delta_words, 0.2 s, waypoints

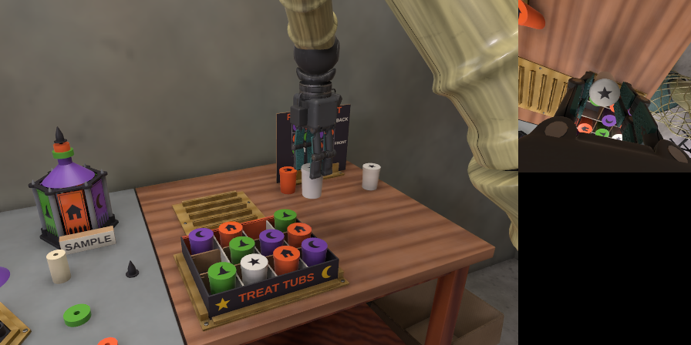R 109 326 784, 1 100 0, 49 0 -87, 46. Base. Camera 1302, -1 40 92, 100 1 0

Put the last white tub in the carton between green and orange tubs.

R left 46 near 23 cw 2 close 5 B500500500
